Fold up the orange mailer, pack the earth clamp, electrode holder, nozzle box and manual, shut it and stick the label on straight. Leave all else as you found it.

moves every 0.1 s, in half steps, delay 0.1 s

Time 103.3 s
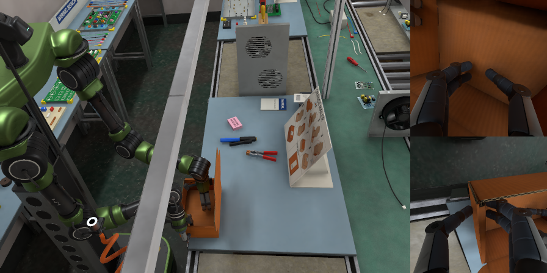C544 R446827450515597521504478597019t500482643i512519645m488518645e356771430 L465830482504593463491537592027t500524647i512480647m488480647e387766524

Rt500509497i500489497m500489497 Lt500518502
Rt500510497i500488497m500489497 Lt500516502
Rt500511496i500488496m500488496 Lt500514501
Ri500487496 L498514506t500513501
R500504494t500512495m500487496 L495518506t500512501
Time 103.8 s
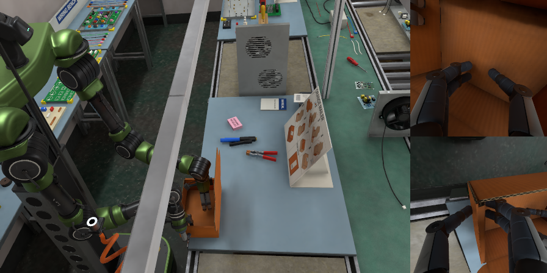C544 R446827450515596521504478597018t500482643i512518646m488517646e356771430 L465830482504593463491537592029t500526647i512480647m488480647e387766524

R499504492497502500500t500513495i500486496 L495522506t500511501
R498506490 L495524506499500502500t500510502
Rt500514494i500485495m500486495 L495524506
L495522503t500511503
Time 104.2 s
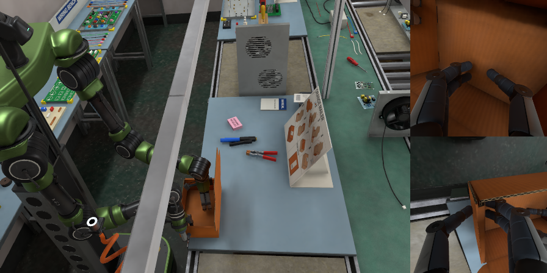C544 R446827449515597521504478598017t500483643i512518646m488517646e356771430 L465830483504593463491537592025t500522645i512480647m488480647e387766524

Rt500515493i500484494m500484494
hold
Rt500517493i500482494m500483494
hold
R499504492503502500500t500518492i500481493m500482493
R499500489516502500500
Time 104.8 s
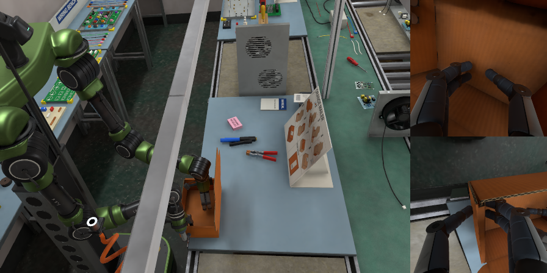C544 R446827449516596521504478597017t500483643i512518646m488517646e356771430 L465831483504593464491537593023t500521645i512480647m488480647e387766524

R499496489527500499500t500519491i500480492m500480492 Lt500514504
R499492486533500499500
R499490489528500498500
R499490489518502497500t500519491i500479491m500479491
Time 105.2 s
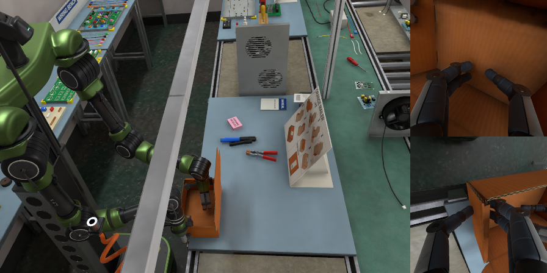C544 R446827449516593534504465594016t500484642i512518646m488517646e354771429 L465831483504593464491537593023t500520645i512480647m488480647e387766524

R499488492510502498500 Lt500515504
Rt500520491i500479491m500478491
hold
hold
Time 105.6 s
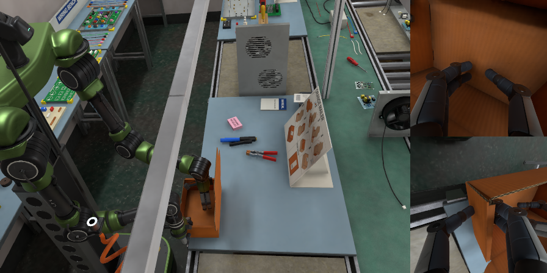C544 R446826448517590539504459591009t500486642i512512645m488512645e352771428 L465831483504593464490536593023t500520645i512480647m488480647e387766524

R500490494503500500500t500521490
R500490494506500500500
R500488494 Lt500516505
R500488494506500500500
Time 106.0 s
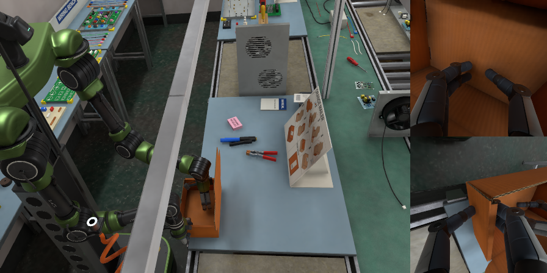C544 R446826448517590541504458591005t500487642i512509644m488509645e352771428 L465830483504593464490536593023t500520645i512480647m488480647e387766524

hold
hold
hold
R501496498487500500500t500517493i500487495m500485493 Lt500503503i500504500m500504500
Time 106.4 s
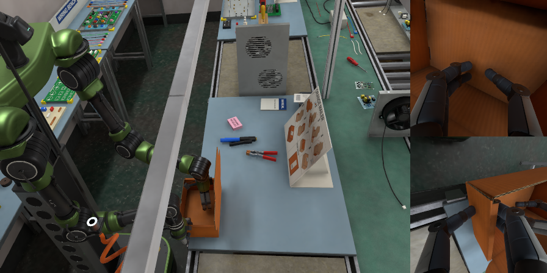C544 R446826448516589543504456590005t500487642i512509645m488509645e352771428 L465830483504593464490536593023t500520646i512480647m488480647e387766524

R503502503473500501500t500512496i500492497m500489495 L494522498t500496501i500505500m500505500
R503504505466500503500t500507498i500495498m500493497 L494520498t500495500i500505500m500505500
R503504505467500501500t500505499i500498499m500496498 L494512495t500494500i500505500m500505500
R502504504477500502500t500504499i500500499m500498499 L495488496t500496501i500505500m500505500
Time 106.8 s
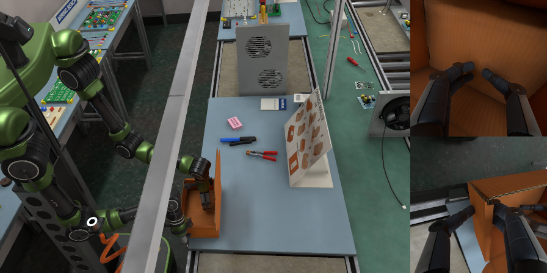C544 R446826448515595528504471596006t500486643i512509645m488509645e354771429 L465832483504593464490536593009t500512644i512485647m488485647e387766524

Rt500502500i500501500m500499500 L495462493496500499500t500497501i500505500m500505500
Rt500501500 L490436481488502498500t500496501i500505500m500505500
R499502502m500499500 L484418463479504497500t500495500i500505500m500505500
L480414431469506497500i500505500m500506500
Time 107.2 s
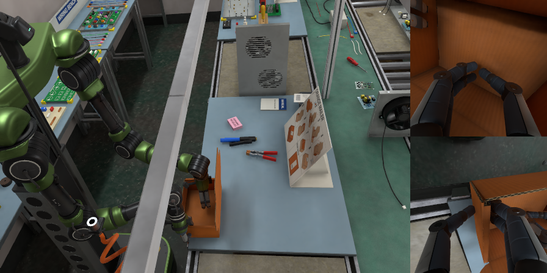C544 R447827448515596523504476597007t500486643i512510645m488510646e355771430 L463824480504591459491541591000t500508646i512491647m488491647e385767525

L482414404459504496500t500499500i500503500m500503500
Rt500501500i500500501 L491430382454498495500t500496498i500503499m500503499
L500450374457492495500t500495498i500503499m500503499
Ri500499500 L506470385463490497500m500503499
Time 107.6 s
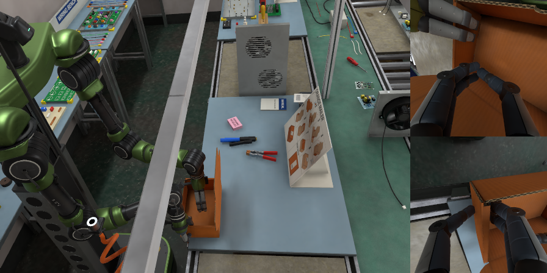C544 R447827448515596523504476597008t500486644i512511646m488510646e356771430 L462812463507579439493561579000t500504645i512494646m488494647e384767524

Rm500499500 L507484406472492499500t500497499i500502499m500502499
L505492441482494500500t500498499
hold
L499498492
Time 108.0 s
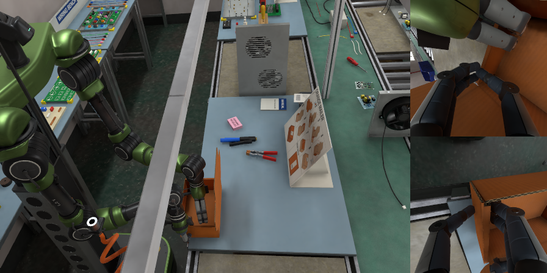C544 R447827448515596523504476597007t500486644i512510646m488510646e356771430 L463810450509571431490570571000t500504645i512494646m488495646e386766521

hold
L497500500
hold
L500506500
L500518500
